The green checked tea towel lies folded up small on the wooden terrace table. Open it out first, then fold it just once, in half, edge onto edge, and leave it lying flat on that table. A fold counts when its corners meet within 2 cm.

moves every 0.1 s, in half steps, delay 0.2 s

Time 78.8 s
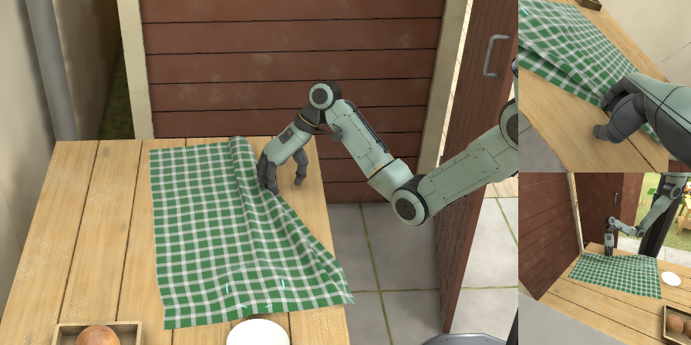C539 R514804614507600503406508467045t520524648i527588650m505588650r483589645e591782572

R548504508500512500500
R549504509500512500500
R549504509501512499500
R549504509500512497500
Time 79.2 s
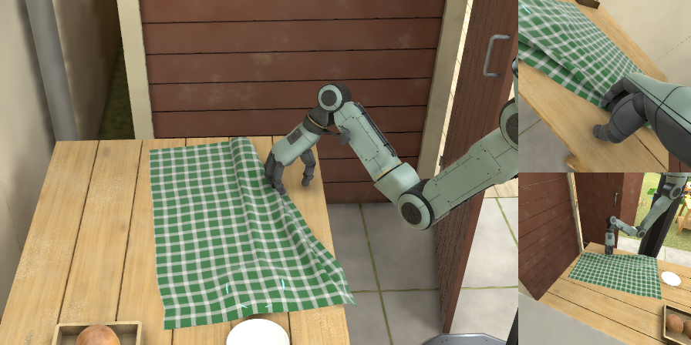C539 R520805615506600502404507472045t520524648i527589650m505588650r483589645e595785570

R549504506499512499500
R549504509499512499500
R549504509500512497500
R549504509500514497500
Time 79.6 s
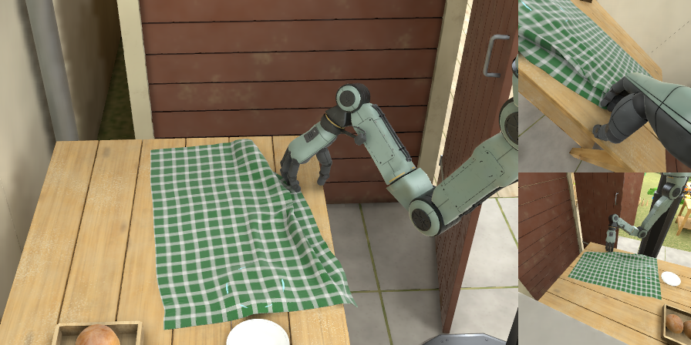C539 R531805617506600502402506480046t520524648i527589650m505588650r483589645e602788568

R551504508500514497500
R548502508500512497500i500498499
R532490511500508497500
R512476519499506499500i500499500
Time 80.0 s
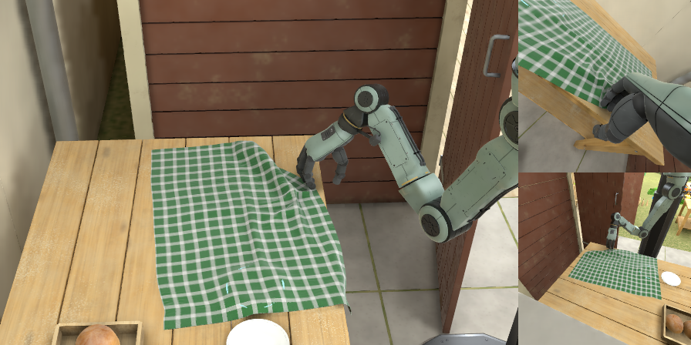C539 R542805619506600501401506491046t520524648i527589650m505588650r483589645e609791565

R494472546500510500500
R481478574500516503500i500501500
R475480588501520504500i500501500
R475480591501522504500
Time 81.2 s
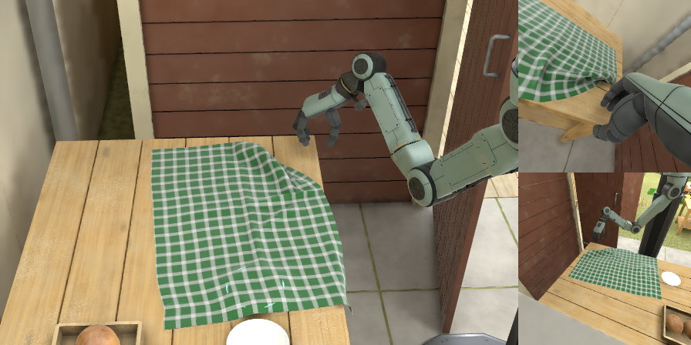C539 R537795651502600500402502518045t520524648i527589650m505588650r483589645e601779585

R444506489519512523500
R433508486524514526500
R431506487524514526500
R431508487523514528500
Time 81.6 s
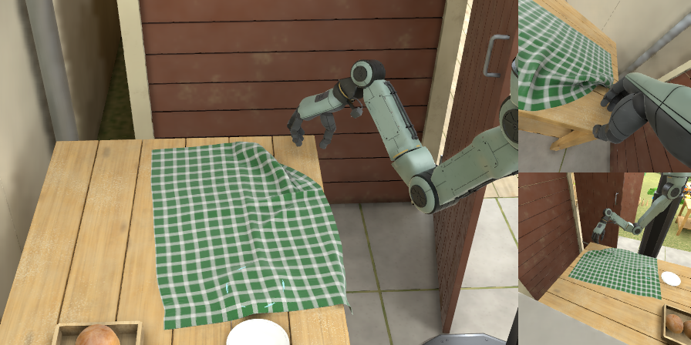C539 R531796650494600507403493522045t520524648i527589650m505588650r483589645e602782579

R434510487523514528500
R440514488517512525500
R445516488512510522500
R452518490508508517500
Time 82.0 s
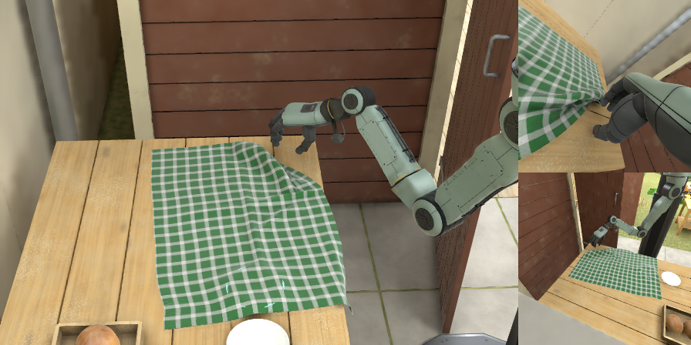C539 R514798648475593527410467529045t520524648i527589650m505588650r483589645e604789565

R458516490505504512500
R465510491501502507500
R473506495
R489508500
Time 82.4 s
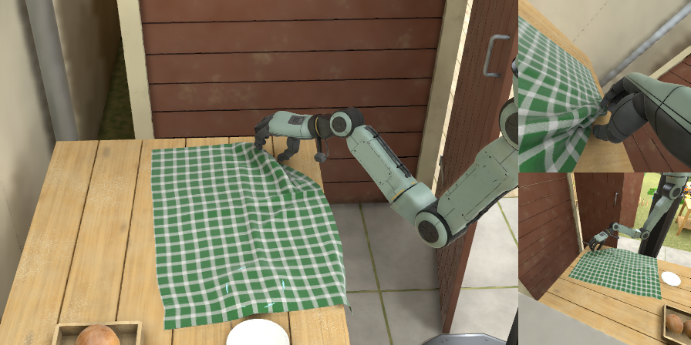C539 R503801646467589532416457532045t520524648i527589650m505588650r483589645e603790561

R503508506
R521508516501500499500
R534506525503500497500
R541506530502500496500t499497501
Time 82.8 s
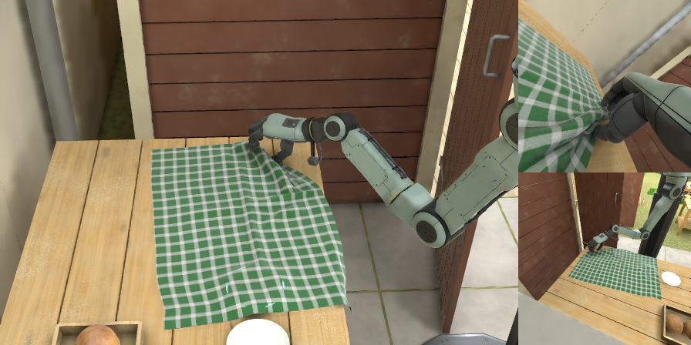C539 R501802647466588532416456532044t520525648i527589650m505588650r483589645e603790562

R541506530502502496500t499496501
R541504533503502497500t499495501
R540506531503500497500t499494501
R541506533502500496500t499494501
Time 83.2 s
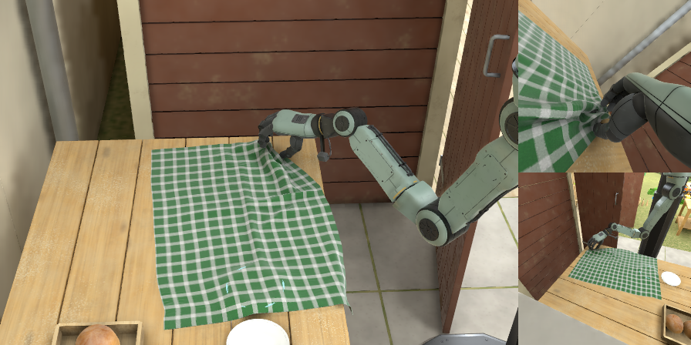C539 R509802653468588534415457532042t520527648i527589650m505588650r483589645e605790563

R543506531503502494500t498493500
R541506530t498493500
R541506530503500497500t498493500
R541506533504500496500t499493501
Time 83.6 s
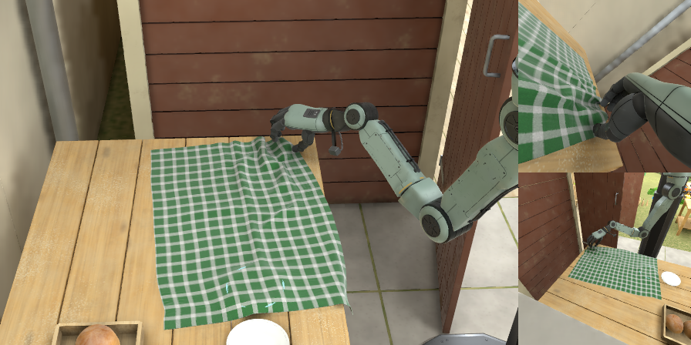C539 R517802659470588536415458532043t520526649i527589650m505588650r483589645e607790565

R540506531503502494500t499493501
R530496524
R517486509
R489474483497498497500
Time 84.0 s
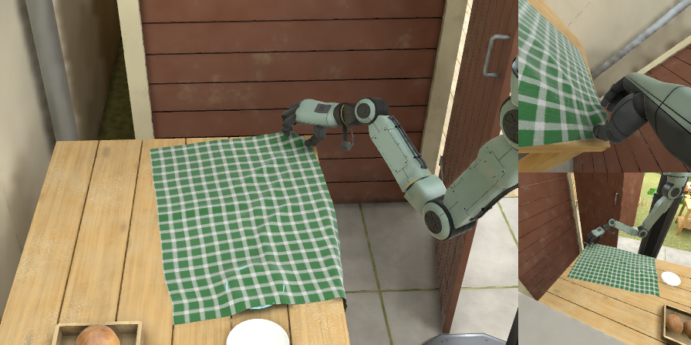C539 R526802666473588538414460531045t519524648i527589650m505588650r483589645e609790568

R465464459492494494500t501503500
R451464444488492492500t501505499
R453468443486492494500
R469482463t500503500
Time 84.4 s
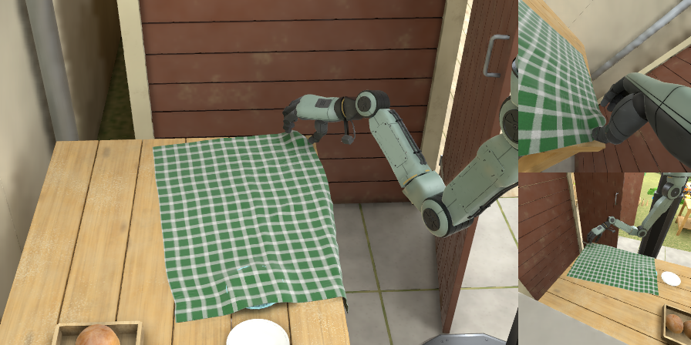C539 R523796661475591534412464530049t519520649i527589650m505588650r483589645e606788570

R489492488
hold
hold
hold
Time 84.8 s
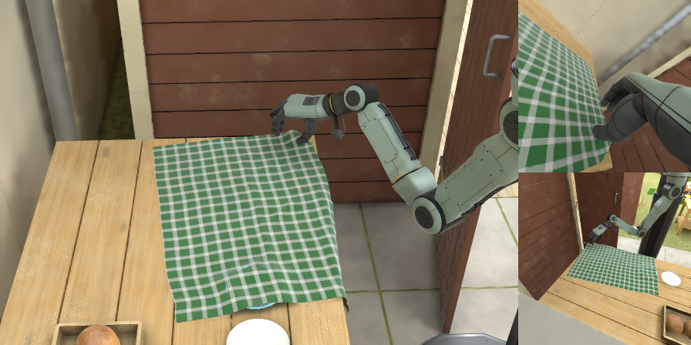C539 R518793655476593529410467530046t519524649i527589650m505588650r484589645e604787570

R474516516499500499500
R449530533496500498500
R445536535494500497500
R455534528
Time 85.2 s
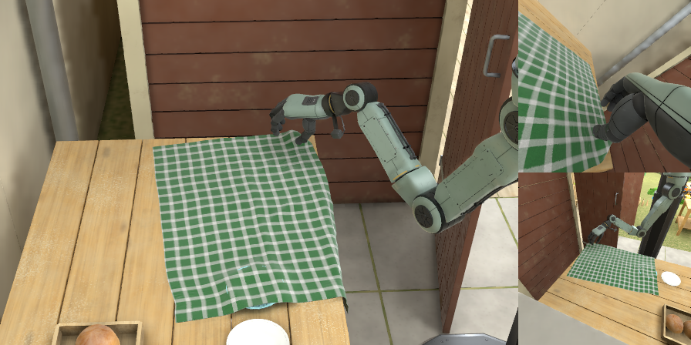C539 R516794656476593528410468530045t519524649i527589650m505588650r484589645e602787571

R474528513500500500500
R489524500
R482516487500500503500
R468506475
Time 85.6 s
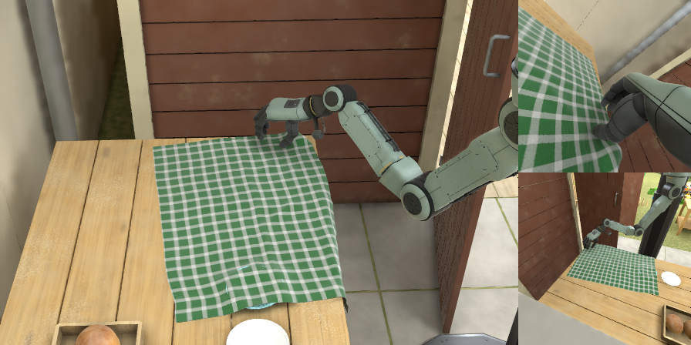C539 R506802661478594526410470531045t519524649i527589650m505588650r484589645e597782576

R462506467499498501500t502499500
R462506464497498503500t503499500
R462504464497500503500t504499500
R462504464497500503500
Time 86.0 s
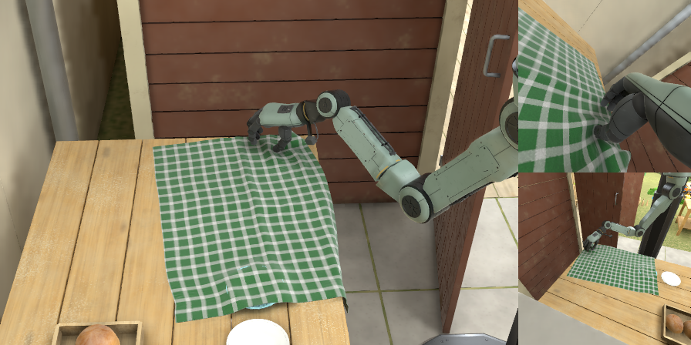C539 R501803657477594525410470530045t517525649i527589650m505588650r484589645e595783574

R462504467497500503500t504498500
R465504467t504498500
R478504479t504498501
hold
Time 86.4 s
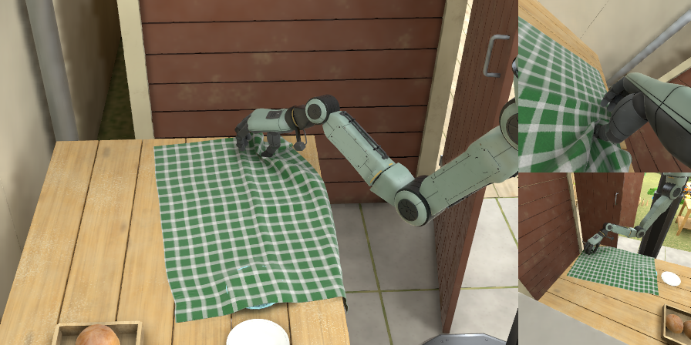C539 R491803649475594523410469531045t519524648i527589650m505588650r484589645e591782571

R499506499
R499506499499500501500
hold
hold
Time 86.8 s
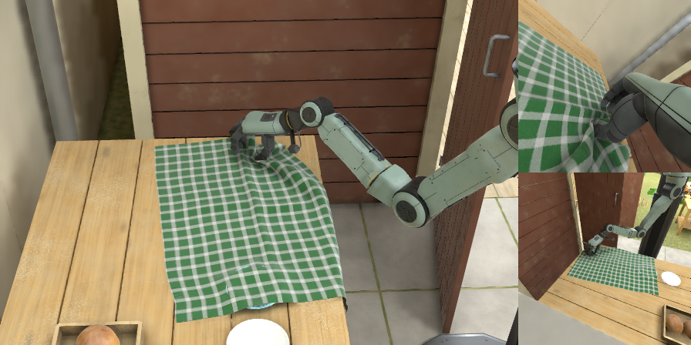C539 R490803647475594523410469531045t519524649i527589650m505588650r484589645e591782571

hold
R491506481499500501500t503498500
R480506464497500503500
R476506454
R478506458499500501500
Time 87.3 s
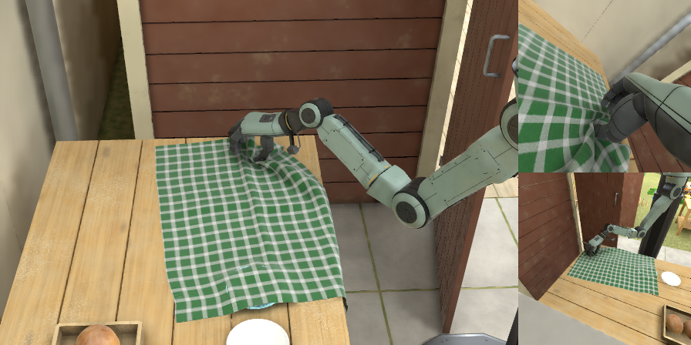C539 R488803645475594522410468531045t520524649i527589650m505588650r484589645e591783570

R486506473
R496506490499500501500
R499506499
Rt503497501
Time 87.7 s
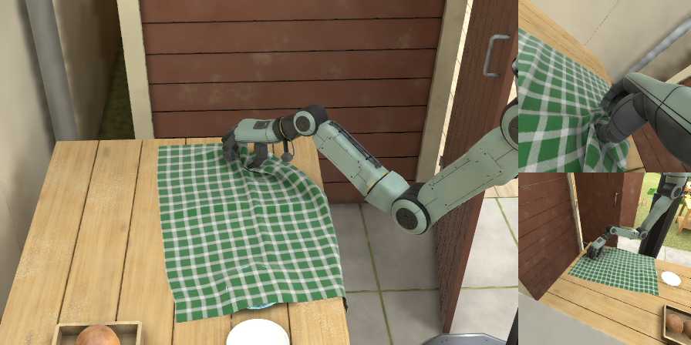C539 R485803638474594521410468531045t520524648i527589650m505588650r484589645e590784567

hold
R508506509
R523506525501500499500
R535506538
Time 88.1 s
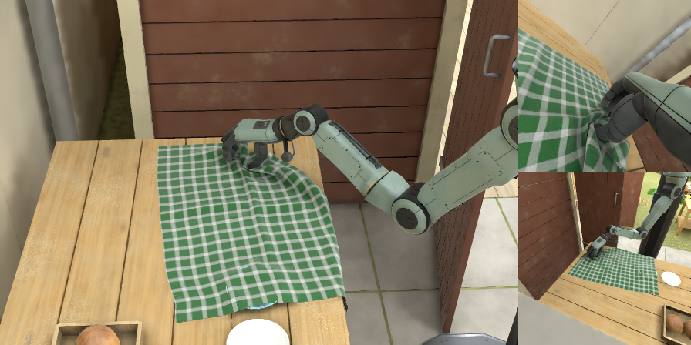C539 R485803639474594521411468531045t522525649i527589650m505588650r484589645e590784567

R539506543501500499500t498496500
R539506543503500497500t497495500
R538506541t496495500
R539506543504502499500t496495501
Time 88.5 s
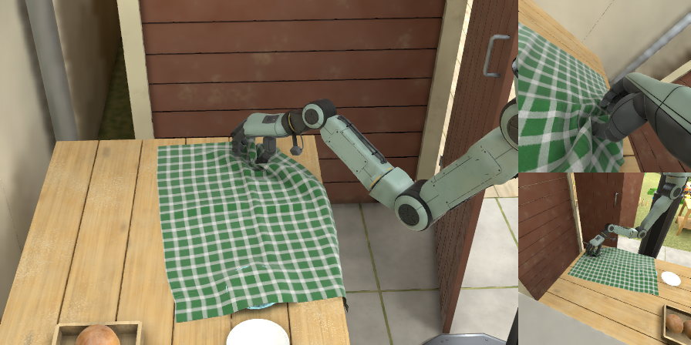C539 R492803646475594522410469531044t523525649i527589650m505588650r484589645e592784569

R539506543t496495501
R536506543503500497500t496495501
R536506545503500497500
R531508545503500497500
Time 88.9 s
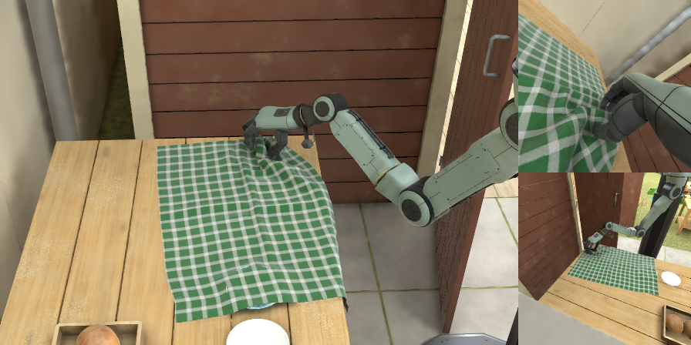C539 R500803655476594524410469531045t521525649i527589650m505588650r484589645e595783572

R524508546
R515508546503502497500
R509508549t497495500
R506508548501500499500
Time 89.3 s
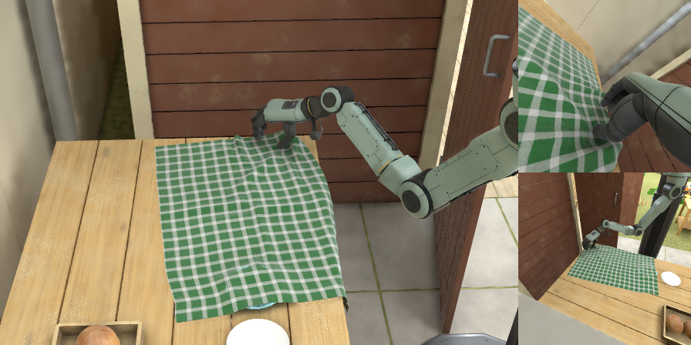C539 R505803664477594525410470530045t519524649i527589650m505588650r483589645e596781577

R508508550501500499500
R508504544
R507498537503500500500t499497500
R499486517
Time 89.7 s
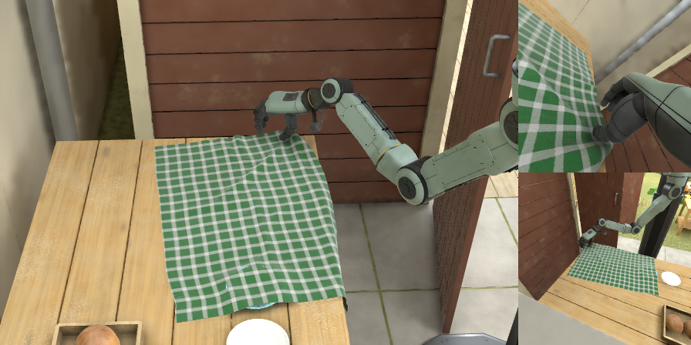C539 R506803674479594526409471531047t519522649i527589650m505588650r484589645e594777584

R491470490t500501500
R482458462499500501500t501503500
R475456447t502504500
R479468454499500501500
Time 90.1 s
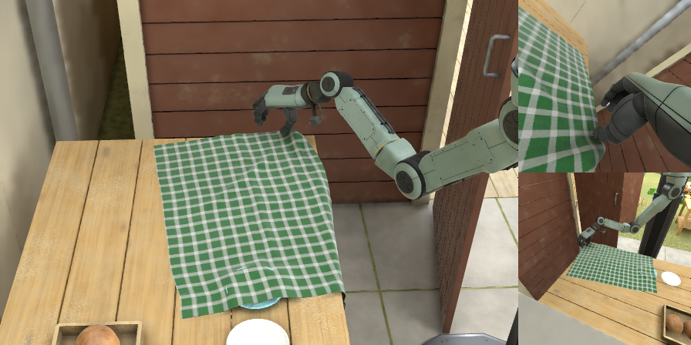C539 R506798675479594527409471531049t518521649i527589650m505588650r483589645e593775586

hold
R497498497
hold
R500500500
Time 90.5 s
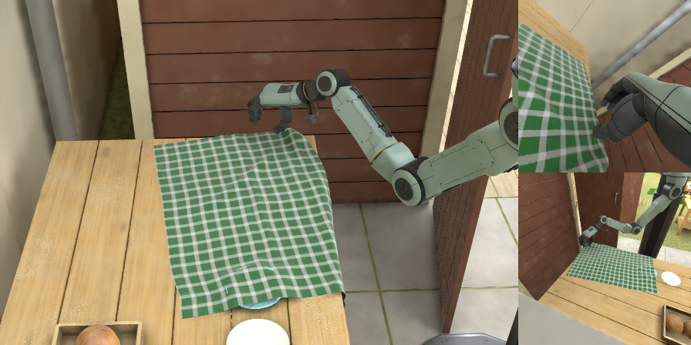C539 R502793668478594526410470531046t519524649i527589650m505588650r484589645e592776583

hold
hold
hold
R504500499499500499500
R522504491490508493500
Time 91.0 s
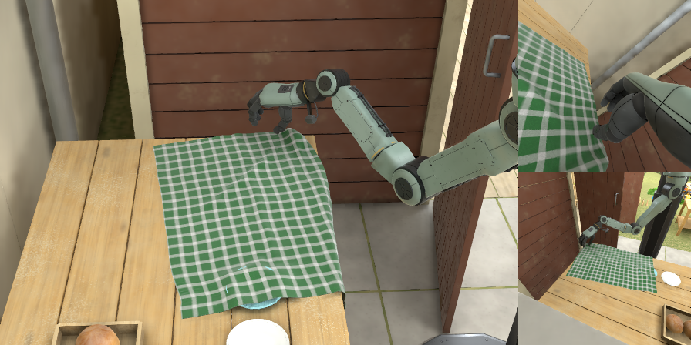C539 R502793668478594526410470531046t519524649i527589650m505588650r484589645e592776583

R542508483482516487500
R550510481478520482500
R553510481477522481500
R553512481477522481500
